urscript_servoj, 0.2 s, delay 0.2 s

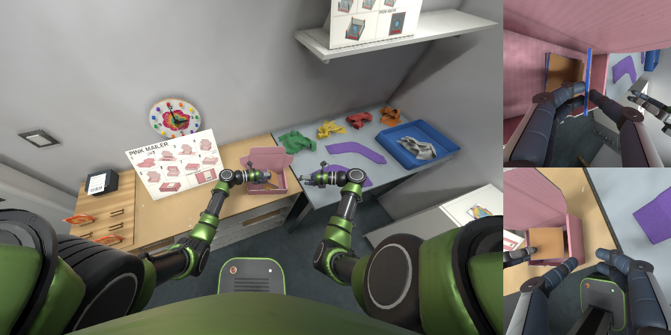R joints 29 7 90 72 -105 71, 534 -267 921, 36 45 -82, 4 -88 -47, 26, tips 0 -22 146, 12 21 147, -12 21 147. L joints -14 7 78 88 -63 76, 556 -80 897, 28 -67 -68, 3 -71 71, 0, tips 0 9 145, 12 -9 146, -12 -8 146. Torso joints 693. Base. Camera 104 0 1686, 55 1 -83, 1 -100 0
servoj([0.5071, 0.1236, 1.5680, 1.2595, -1.8343, 1.2479]) # right
rq_move(203) # right
set_thumb([0.000, -0.022, 0.146]) # right
set_index([0.012, 0.021, 0.147]) # right
set_middle([-0.012, 0.021, 0.147]) # right
servoj([-0.2398, 0.1228, 1.3597, 1.5417, -1.0908, 1.3214]) # left
rq_move(254) # left
set_thumb([0.000, 0.009, 0.145]) # left
set_index([0.012, -0.009, 0.146]) # left
set_middle([-0.012, -0.008, 0.146]) # left
set_torso([0.693])
set_base([0.000, 0.000, 0.0000])

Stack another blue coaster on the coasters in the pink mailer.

set_index([0.012, 0.020, 0.147]) # right
servoj([-0.2410, 0.1320, 1.2947, 1.5714, -1.0882, 1.2576]) # left
rq_move(255) # left
set_thumb([0.000, -0.004, 0.138]) # left
set_index([0.012, 0.003, 0.141]) # left
set_middle([-0.012, 0.005, 0.141]) # left
set_base([0.000, 0.000, 0.0001])
